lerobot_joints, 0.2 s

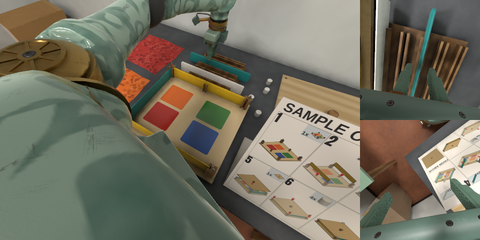R joints 139 58 -110 100 157 -126 85, 462 -334 336, 0 0 -100, 0 100 0, 110. L joints 94 48 -97 50 123 -95 -37, 590 477 78, 0 0 -100, 92 39 0, 30. Torso joints 287. Base. Head 55 58. Camera 127 57 507, 30 44 -85, 82 -57 0
{"right_j1.pos": 139.2, "right_j2.pos": 58.4, "right_j3.pos": -109.6, "right_j4.pos": 99.6, "right_j5.pos": 157.1, "right_j6.pos": -126.5, "right_j7.pos": 84.6, "right_grip.pos": 100, "left_j1.pos": 93.7, "left_j2.pos": 48.4, "left_j3.pos": -96.5, "left_j4.pos": 50.4, "left_j5.pos": 122.5, "left_j6.pos": -94.9, "left_j7.pos": -36.9, "left_grip.pos": 27, "t1.pos": 286.7, "forward.pos": 0.0, "left.pos": 0.0, "turn_left.pos": 0.0, "pan.pos": 55.0, "tilt.pos": 57.9}

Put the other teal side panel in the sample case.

{"right_j1.pos": 139.2, "right_j2.pos": 58.4, "right_j3.pos": -109.6, "right_j4.pos": 99.7, "right_j5.pos": 157.2, "right_j6.pos": -126.5, "right_j7.pos": 84.6, "right_grip.pos": 100, "left_j1.pos": 91.6, "left_j2.pos": 47.8, "left_j3.pos": -96.1, "left_j4.pos": 49.4, "left_j5.pos": 121.4, "left_j6.pos": -92.6, "left_j7.pos": -38.2, "left_grip.pos": 27, "t1.pos": 286.7, "forward.pos": 0.0, "left.pos": 0.0, "turn_left.pos": 0.0, "pan.pos": 55.0, "tilt.pos": 57.9}
